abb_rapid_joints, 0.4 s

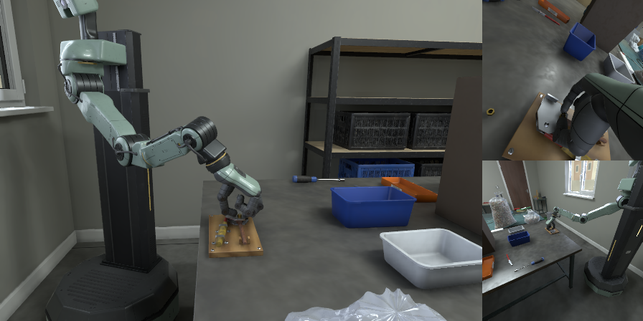R joints -63 56 55 24 -88 -38, 330 704 30, -4 -10 -99, -28 96 -9, 5, tips 22 39 128, 25 72 131, 8 54 76, -13 51 67. Torso joints 415. Base. Camera 1058 903 361, -94 -26 -22, -26 96 1
MoveAbsJ [-63.1,55.7,55.1,23.8,-88.4,-37.8], vmax, fine, tool0;
g_MoveTo 4.6;
Set_thumb [22.0,39.0,128.1];
Set_index [25.4,71.6,130.7];
Set_middle [8.2,53.8,76.1];
Set_ring [-13.4,50.5,67.3];
Set_torso [414.6];
Set_base [0.0,0.0,0.0];

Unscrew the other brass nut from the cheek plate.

MoveAbsJ [-67.7,49.1,69.4,4.7,-87.6,-7.3], vmax, fine, tool0;
g_MoveTo 4.8;
Set_thumb [22.0,39.6,128.1];
Set_index [24.4,73.6,130.7];
Set_middle [8.2,52.3,83.9];
Set_ring [-13.4,49.1,75.0];
